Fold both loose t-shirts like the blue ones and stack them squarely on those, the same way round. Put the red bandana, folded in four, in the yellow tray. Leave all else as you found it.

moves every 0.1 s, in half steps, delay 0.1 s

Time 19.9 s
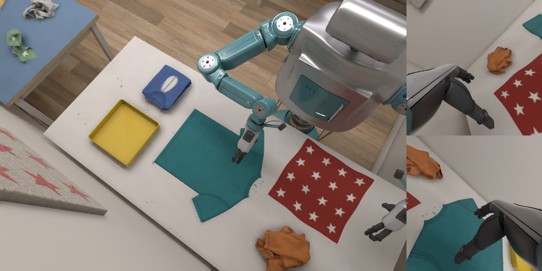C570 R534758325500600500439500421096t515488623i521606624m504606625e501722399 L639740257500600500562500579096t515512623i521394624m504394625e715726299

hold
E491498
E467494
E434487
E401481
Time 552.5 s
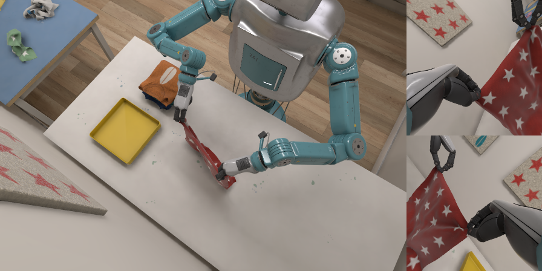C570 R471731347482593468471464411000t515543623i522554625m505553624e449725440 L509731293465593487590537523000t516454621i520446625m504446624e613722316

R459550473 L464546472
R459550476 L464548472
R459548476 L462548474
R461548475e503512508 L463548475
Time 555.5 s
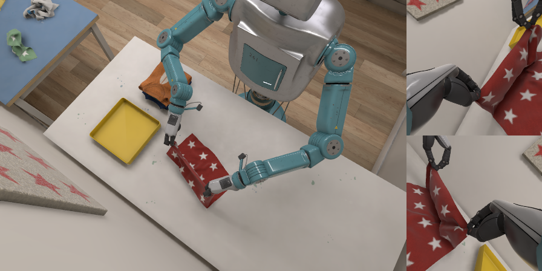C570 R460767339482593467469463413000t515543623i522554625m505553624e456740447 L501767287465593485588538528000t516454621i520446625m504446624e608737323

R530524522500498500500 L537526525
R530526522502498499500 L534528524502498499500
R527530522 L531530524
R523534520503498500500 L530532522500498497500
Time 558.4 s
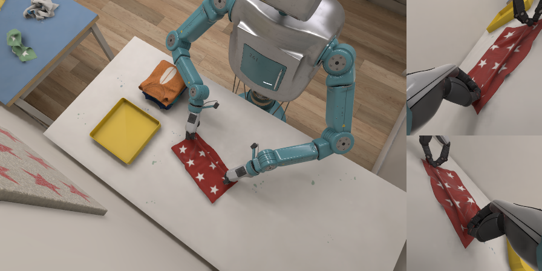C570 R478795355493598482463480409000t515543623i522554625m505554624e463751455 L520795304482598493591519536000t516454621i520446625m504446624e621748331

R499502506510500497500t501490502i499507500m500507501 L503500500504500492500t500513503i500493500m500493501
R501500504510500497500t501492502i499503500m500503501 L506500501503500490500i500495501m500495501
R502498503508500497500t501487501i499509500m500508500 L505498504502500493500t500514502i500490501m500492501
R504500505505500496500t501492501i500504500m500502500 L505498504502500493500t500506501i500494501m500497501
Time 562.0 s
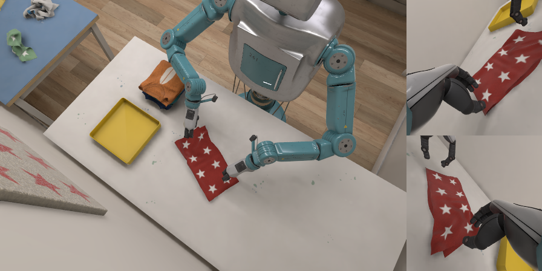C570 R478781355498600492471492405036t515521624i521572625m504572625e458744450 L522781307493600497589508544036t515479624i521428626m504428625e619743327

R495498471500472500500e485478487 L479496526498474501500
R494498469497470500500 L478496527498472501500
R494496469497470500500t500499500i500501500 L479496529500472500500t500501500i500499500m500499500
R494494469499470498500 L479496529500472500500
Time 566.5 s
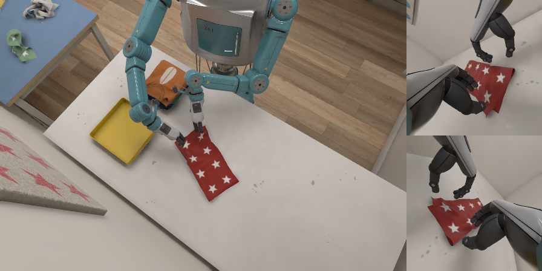C570 R460778345510599495585489449039t515520624i521574625m504574625e423728427 L484778362502600490484510598039t515480624i521426626m504426626e549753402

hold
R504506501501498502500i500499500 L502504499500496500500
R506514500501496502500t500501500m500499500 L503510497500494500500t500499500i500501500m500501500
R510522499501494502500t500505500i500498500 L505516496503490501500
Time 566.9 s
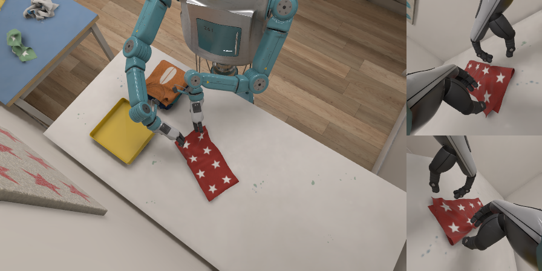C570 R461779345509599495586490450039t515520624i521574625m504574625e424728426 L484778362502600490482510598039t515480624i521426626m504426626e549753403

R515526499501492504500t500502500m500498500 L507522496503486501500
R513528500502490506500t500506499i500497500 L505526496502486499500t500495499i500504499m500502499
R511530501502490506500t499500500i500498500m500498500 L503528497502486499500t500498500i500502500m500502500e496498499
R508530499501492504500t500504500i500498500 L503528497503486501500t500495499i500504499m500502499e499492492
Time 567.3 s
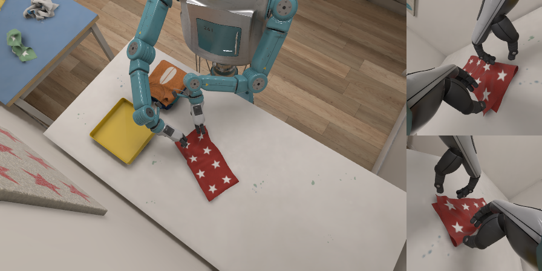C570 R463784345506600497589493455032t515524624i521571625m504572625e430728423 L485783362502600492473508596034t515477624i521428625m504427625e547754404

R506530500501492504500t500498500i500501500m499500500 L505530496503486501500t500500501i500501500m500502500e501490489
R506528498501492504500t500499500i500499500m500499500 L503530497503486501500t500498500i500502500e496494495
R502526499501494504500 L501528497502488499500t501492498i500505499m501503499e495496497
R499522498i500499500 L500526500500492500500t500501500i500499500m501500500e497498499
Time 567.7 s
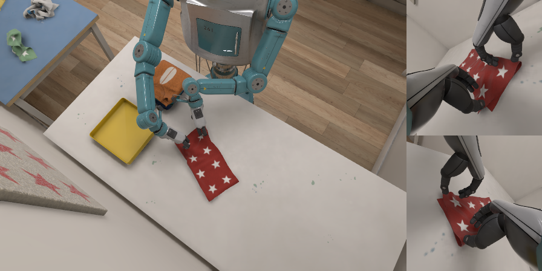C570 R464791345504600498592496460032t515523624i521571625m504571625e437728421 L486790361502600494463506593030t515475624i521431625m504430625e547752403

R500520500501498502500 L500524500e501498497
R502516499 L500522500i500497501m500499501e503498497
R502514499 L500518500e503496495
R500512500 L500512500e504496492
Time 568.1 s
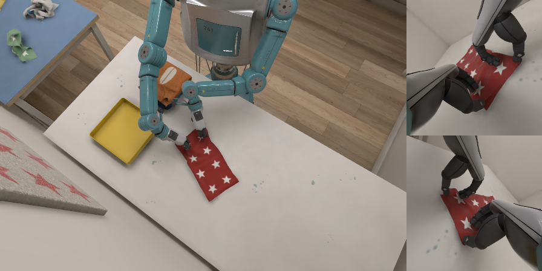C570 R464794345503600499592496461032t515523624i521570625m504570625e442726419 L486794361503600494461507592031t515476624i521430625m505430625e547752402

R500508500t500502500i500498500m500498500 L500508500t500498500i500502500m500502500e502496493
R498504501t500504500m500499500 L500504500t500495499i500503499e501496496
Rt500501500m500498500 Lt501487497i500508498m500504499
R500502500499500498500m499500500 Lt502481495i500512497m500506498
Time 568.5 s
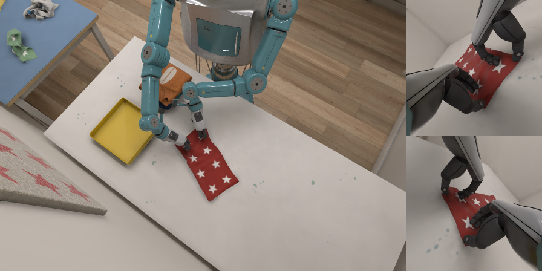C570 R464796345503600499592497461028t515526624i521568625m504569625e444726418 L486796361502600494461506592027t515474624i521432625m504431625e547751401

Rt501508498i500495499m500497499 L500502500497500499500t502483495i500511497m500506498
R500502500499500498500t501516496i500490497m500495498 Lt501488497i500508498m500505499
Rt502520494i500488496m500493498 L498500501497500499500i500505499m500504499
R500500500499500498500i500491498 L498500501496500499500t500494499i499506499m500504500
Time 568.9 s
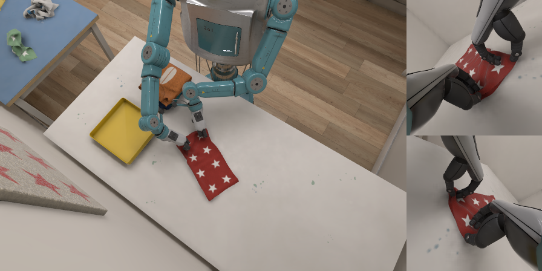C570 R464796345504600498592496461012t516536622i521561623m504565624e444726418 L486796361503600493461508592003t517458620i521442623m505438623e547751401

R500500500499500496500i500494499m500496500 L500500500495500497500t500493498m500504500
R500500500499500496500t500505499m500497500 L501500502495500497500t500492498i499508498m500504500
R500500500499500496500t500506499i500494499m500496500 L499500503495500497500t501491497i500509497m500504499e498494494
Rt500507498i499493498m500496499 L498502501495500497500t501490497i500510497m500504499
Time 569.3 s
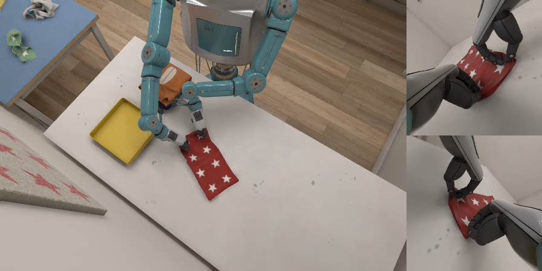C570 R464796345506600497592493461001t517543620i521557623m504560623e444726418 L486796361505599489461512591000t516457621i520442624m504442624e546751401

R498500501499500498500t500508497i499492497m500496499 L500502500t501490496
Rt500509497i499491497m500496499 Li499511497m500504499
Lt501489496
Ri500490497 Li500512496
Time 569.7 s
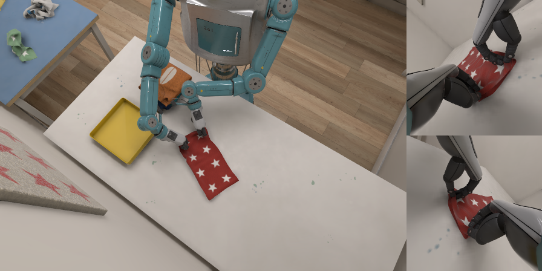C570 R464796345507600497592492461000t516543621i521557624m504556623e443726418 L486796361506599487461514591000t516457622i521442625m504443624e546750401

Rt501510496m501497499 Lm500504499
Ri500489496 Lt501488495
Li499512495m500505498
Rm500497499 Lt501487495
Rt500511496
hold
Ri499489496 Li499513496
Rt500511496m500497499
Ri499488496
R499496498t500512496m500496499 L502498499500500500500i498513495m500505498
R501492497 L502494499t501486494
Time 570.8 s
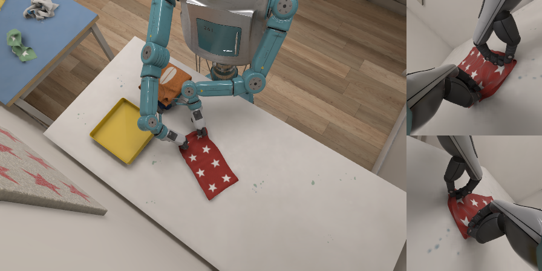C570 R464796345507600497592492461000t517543622i521557625m504555624e443726418 L486795361506599487461514591000t517457622i522443625m504444624e546750401

R501484497t500513495i499487495 L501488497
R502482499m500496499 L501482497i499514495
R502480499i499486495m500495498 L501478497
R502480499 L501478497
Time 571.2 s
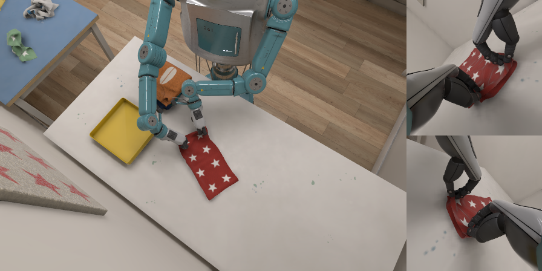C570 R464792344507600497592492461000t517543622i521557625m504554624e439727420 L486792361505599487461514591000t516457622i520443625m504445624e547749400

R501478497 L501478497m501505498
R499478498t501514494 L501478497
R501478497i499486494 L501478497t502485494
R501480497 L503480497
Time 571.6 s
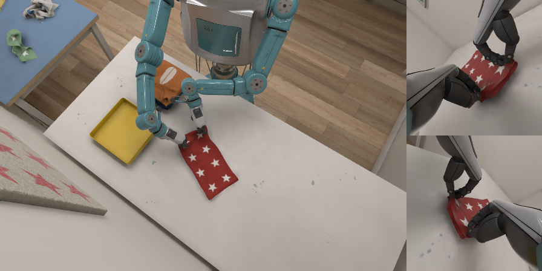C570 R465787344507600497592492461000t517543622i522557625m504554624e436727420 L487787360505599487461514591000t516458622i520443625m505445624e547748398

R501484497 L501484497
R502488499 L501488497
hold
R500498500 Li500514494
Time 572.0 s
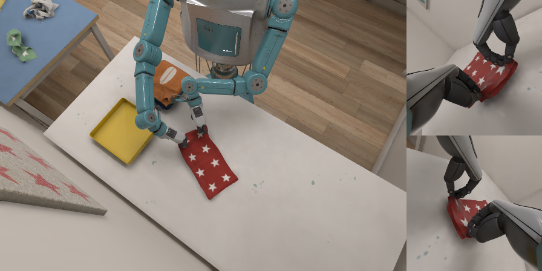C570 R465785344507600497592492461000t517543622i522557625m504554624e435726421 L487785360505599487461514591000t516457623i520443626m505445624e547748397

hold
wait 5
R501496497500502500500 L502496499500502500500
R503490495499502498500 L503490497
R504486492497504499500 L506484492497504499500
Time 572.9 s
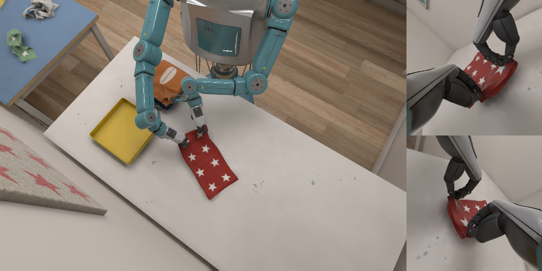C570 R465784343508600497592492461000t517543622i522557625m504554624e435726420 L487784359505599487462514591000t516458623i521443625m505445624e547747397

R506482492497504499500e488492502 L505482490497506499500
R506478492497506499500 L507478489499508498500
R506474487497506497500 L508474487500508500500
R508472487497508497500 L512470485497510499500
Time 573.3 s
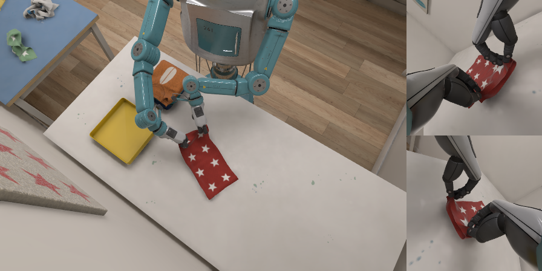C570 R466780341509599495590490458000t517543622i522557625m504554624e433725421 L489780357506599486466515593000t516458623i521443625m505445624e550746395

R510466486496508495500 L511466484497512499500e522482478
R508460485496510495500 L513462483497512499500
R508456485496510495500 L513458481497514499500
R508456487496510495500 L513456481497514497500
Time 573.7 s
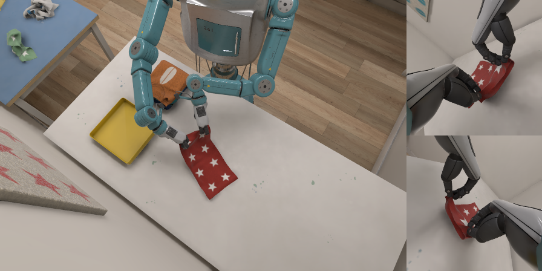C570 R468772338511599492587486452000t517543622i522557625m504554624e431723421 L491773354505598483474517595000t516458623i521443625m505445624e555742390

R506456487496512495500 L513454481497514497500
R505456490496512495500 L511454482497514499500
R504454492496510495500 L511454482497514499500
R503454495494512496500 L509454484497514499500
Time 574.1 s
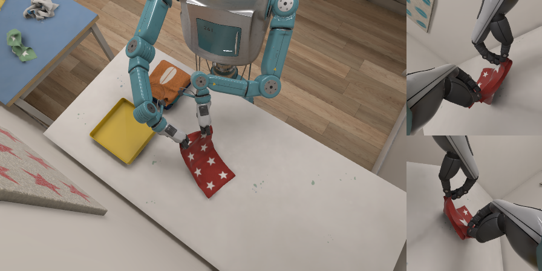C570 R470763335514598488582482446000t517543622i522557625m504554624e428721422 L494763350505598481485520597000t516458623i521443625m505445624e559738386

R501452497495512497500 L509452482497514499500
R499452498497514497500 L509452482496516499500e521470480
R501450497497514497500e475480508 L509450482496516499500
R500450500497514497500e475478506 L509450482496516499500
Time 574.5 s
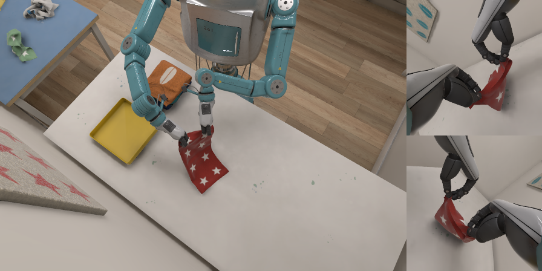C570 R470752334515597483576478439000t517543622i522557625m504554624e423718423 L495753346503597478496523597000t516458623i521443625m505445624e564732382

R500448500497514497500 L507448483496518499500
R500450500497516497500 L507448483496518499500
R500450500495516497500 L506450485496516499500
R500452500495514497500 L506452487496516499500
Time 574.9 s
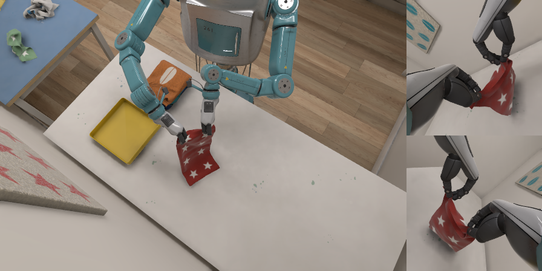C570 R470742334515597479568475431000t517543622i522557625m504554624e418714424 L497742342501597474509526596000t516458623i521443625m505445624e567727379

R500452500497514497500 L503454491496518499500
R500456500497516497500 L502454493496518499500
R499458503497518497500 L501458497496518501500
R497462509497520497500 L496460501496520501500
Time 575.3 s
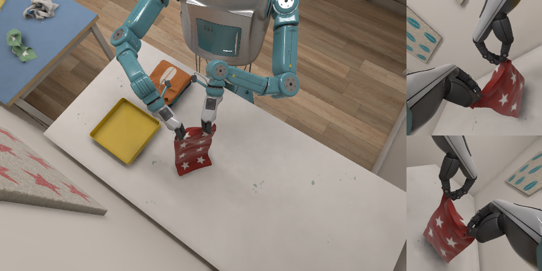C570 R470732334514596475559471425000t517543622i522557625m504554624e416710425 L497732340497596471521529594000t516457623i521443625m505445624e571723378

R493464517497522499500 L495464504496522501500e517480494
R489466523498522501500 L490466508498522501500
R486468528498520501500 L489468510498520501500
R486472532498518501500 L487472511498520501500
